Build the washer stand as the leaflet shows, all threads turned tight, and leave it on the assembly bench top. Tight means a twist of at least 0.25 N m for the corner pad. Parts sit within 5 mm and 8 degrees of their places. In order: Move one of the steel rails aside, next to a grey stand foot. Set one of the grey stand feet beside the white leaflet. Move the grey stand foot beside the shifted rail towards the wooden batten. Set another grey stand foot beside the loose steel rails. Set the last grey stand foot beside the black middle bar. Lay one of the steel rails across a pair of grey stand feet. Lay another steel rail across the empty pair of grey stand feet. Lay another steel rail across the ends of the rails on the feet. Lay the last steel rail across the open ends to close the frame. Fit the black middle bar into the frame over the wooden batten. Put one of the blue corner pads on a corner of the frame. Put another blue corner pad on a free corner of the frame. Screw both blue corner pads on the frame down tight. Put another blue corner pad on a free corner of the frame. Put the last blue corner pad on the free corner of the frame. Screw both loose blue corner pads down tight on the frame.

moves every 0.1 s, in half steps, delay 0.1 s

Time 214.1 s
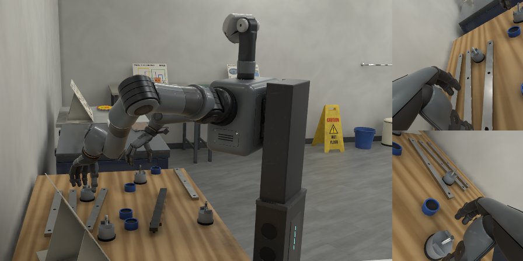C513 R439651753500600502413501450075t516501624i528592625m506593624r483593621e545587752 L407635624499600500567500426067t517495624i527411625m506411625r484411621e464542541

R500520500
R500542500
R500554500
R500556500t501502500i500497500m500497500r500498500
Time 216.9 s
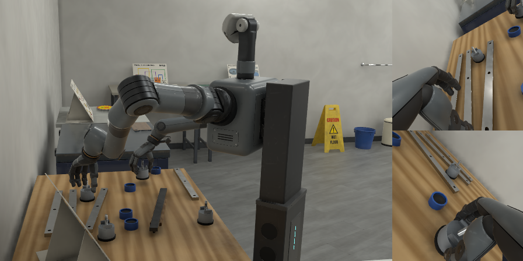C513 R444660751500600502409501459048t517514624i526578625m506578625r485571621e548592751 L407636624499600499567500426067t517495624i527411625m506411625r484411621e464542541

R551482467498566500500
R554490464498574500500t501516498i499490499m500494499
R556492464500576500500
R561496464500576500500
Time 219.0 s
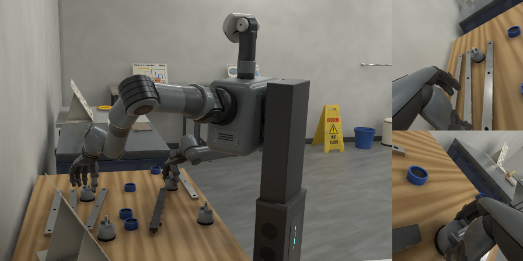C513 R478668732501600502438499579048t517514624i526578625m506578625r485571621e582616731 L407636624499600499567500426067t517495624i527411625m506411625r484411621e464542541

R500500500
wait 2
Rt501507499i500495499m500497499
Rt500501500i500500501m500499500
Rt500499500i500501500m500501500r500501500
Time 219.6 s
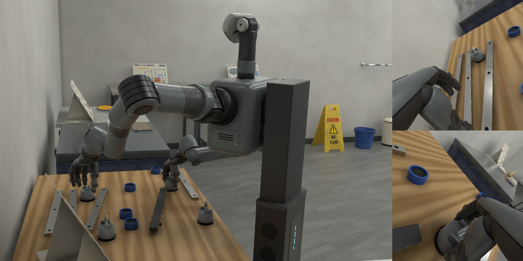C513 R478668732501600502438499579049t517513623i526578625m506578625r485571621e582616731 L407636624499600500567500426067t517495624i527411625m506411625r484411621e464542541

R500500500t500499500i500502500m500502500r500502500
Rt500499500i500502500m500503500r500503500
Rt500498500i500503500m500503500r500504500
Rt500492500i501508500m500508500r499513500
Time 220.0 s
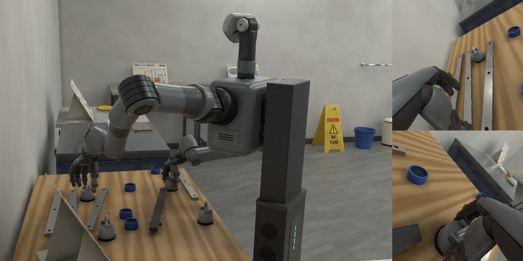C513 R478668732501600502438499579053t517511624i527581625m506580625r485573621e582616731 L407636624499600500567500426067t517495624i527411625m506411625r484411621e464542541

Ri501508499m500509500r499514500
Rt500495500r499512500
hold
hold
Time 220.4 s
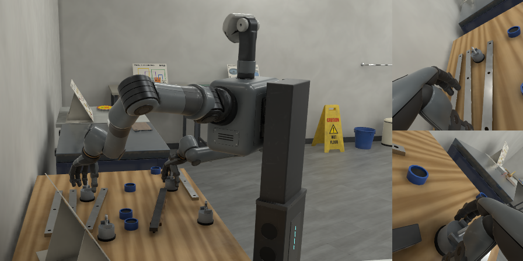C513 R478668732501600502438499579068t516504624i527588625m506589625r484588621e582616731 L407636624499600500567500426067t517495624i527411625m506411625r484411621e464542541

hold
R500480500 L501510515500490500500
R501456504 L500520535502478500500t500499500i500501500m500503500r500502500
R505430514e503484521 L496534557504466499500t500493500i499507500m500505500r500504500
R510412525500496500500e509474531 L496544573504456499500t500491500i499509500
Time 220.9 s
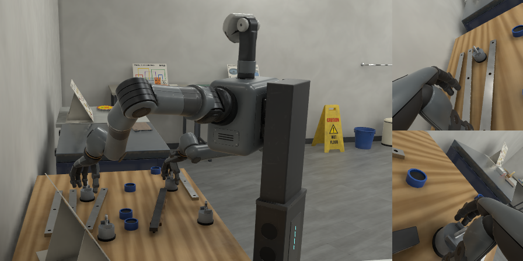C513 R478663732501600502438499579069t516504624i527589625m506589625r484589621e582615732 L407638628499600500572501431067t517495624i527411625m506411625r484411621e462545542

R518408546500482500500e531454543 L497552588504446499500t500497500i500503500m500505500r500504500
R527416566498466500500 L497554594504440499500t500497500i500503500m500505500r500505500e438590584
R536436587499448498500 L497556594504436499500t500500499m500501500r500505500e445592598
R542454597499438498500 L498556590504434499500t500491499i500507499m500502499e457592607
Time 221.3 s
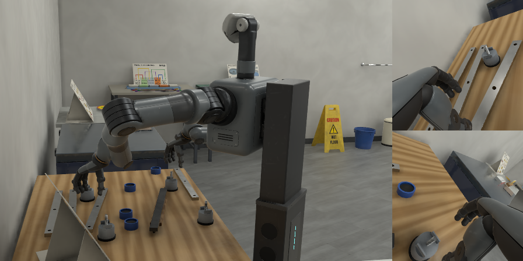C513 R482643744501600502425499566069t516504624i527589625m506589625r484589621e593600744 L406650647500600504595501469053t517489624i527418625m506419625r484417621e447566560

R540470596498442500500 L501550579504444499500t500498500i500501500
R538478590500452502500 L501544564502458500500t500494500i500504500m500504500
R530486569500464502500 L499540545500478500500t500503500i500498500m500501500
R519490546500474500500 L499530529
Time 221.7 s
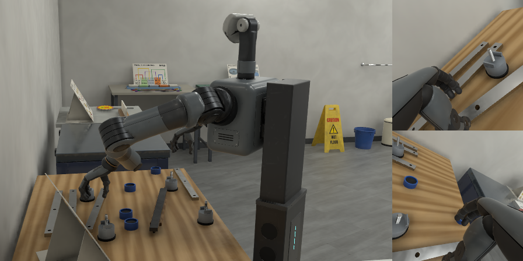C513 R490637762501600502406500535069t516504624i527589625m506589625r484589621e603582749 L406659662499600506600501503047t517484624i526422625m506420624r484420621e443578576

R510494525 L499518512m500499500
R504500507500496500500
hold
R500500498
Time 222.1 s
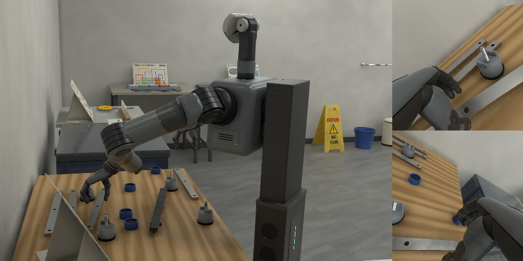C513 R493636768501600502403500523069t516504624i527589625m506589625r484589621e605574751 L405664666499600506600501506049t517487623i527421625m506420624r484420621e443582581

hold
hold
L500518502500498500500
L500536502t500497500i500503500m500503500r500503500
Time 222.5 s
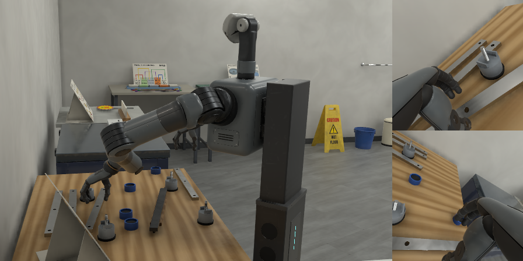C513 R493636768501600502403500523069t516504624i527589625m506589625r484589621e604574751 L405664666499600506600501506050t517487623i527421625m506420624r484420621e443582580

L502542500t500495500i500505500m500505500r500505500
L500538500t500495500r500505500e503512511
L500522500t500496500i500505500m500505500r500505500
R500500500 L500506500t500496500
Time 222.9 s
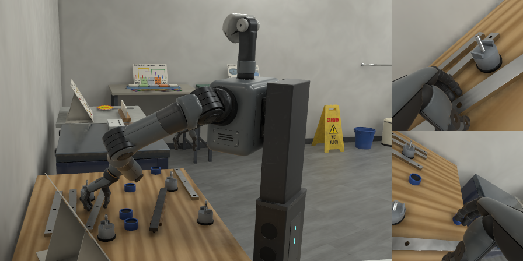C513 R493636768501600502403500523069t516504624i527589625m506589625r484589621e604574751 L405672666499600506600501507041t517483623i526425625m506425624r485424621e445586583

Lt500495500i500503500m500501500
Lt501487498i499507499m500503499r501506500
L500500500t502478494i499513497m500507498r501506500
Lt503471490i499517495m500510497r501507500
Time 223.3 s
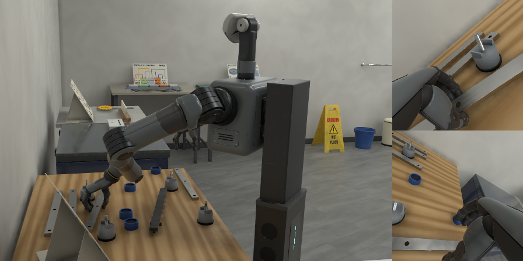C513 R493636768501600502403500523069t516504624i527589625m506589625r484589621e604574751 L406673666499600506600501506028t517474623i526430624m506428624r485429621e445586583

Lt502474491i499517495m500509498r500506498
Lt502474491i499517495r501507498
Lt503474491i499517495m500508498
Lr500505498
Lt503473490
hold
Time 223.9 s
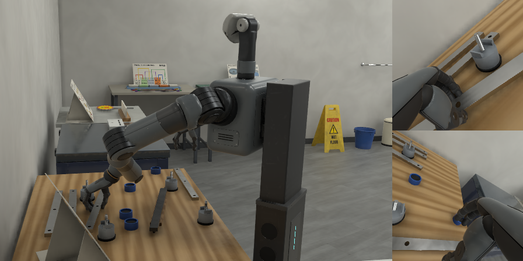C513 R493636768501600502403500523069t516504624i527589625m506589625r484589621e604574751 L406673666499600506600501506024t517473623i525432624m506432624r486432621e445586584

L500496500
L500476500
L501450502
L509420515
L517402525500502500500r500503499e486462497
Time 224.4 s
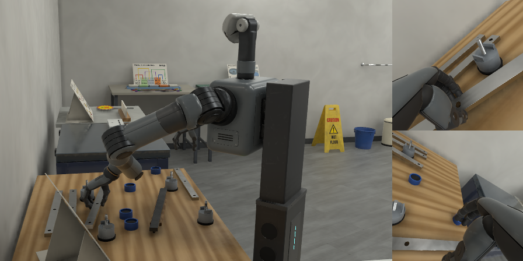C513 R492636768501600502403500523069t516504624i527589625m506589625r484589621e604574751 L406668666499600506600501506024t517473623i525432624m506432624r486432621e444584582

L522410536500516500500e485460501
L524434543500530500500e489468503
L528456546500542500500e491474502
L526468544500548500500e494478500
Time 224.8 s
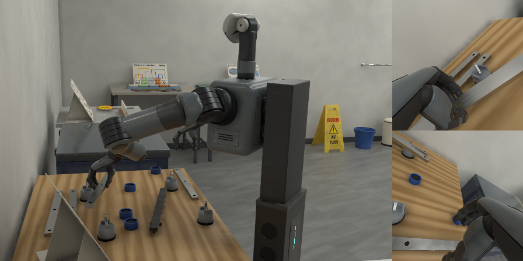C513 R493636768501600502403500523069t516504624i527589625m506589625r484589621e604574751 L410651674499600507600501495024t517472623i525432624m506432624r485431621e441577582

L530478547500550500500e495482505
L534480554500550500500e493482513
L537488559500550500500
L538492561500552500500
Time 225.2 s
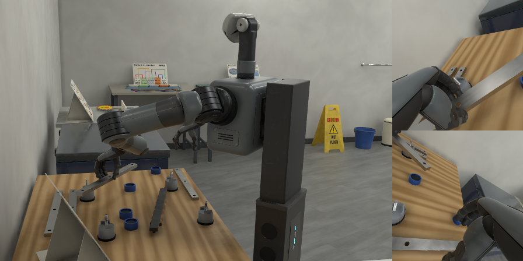C513 R492636768501600502403500523069t516504624i527589625m506589625r484589621e604574751 L417645686502600506590501456024t517472623i525432624m506431624r485431621e440572585

L535494558500550500500
L534494556502550500500
L531494551502550500500e494484532
L530498547500550500500e494478533
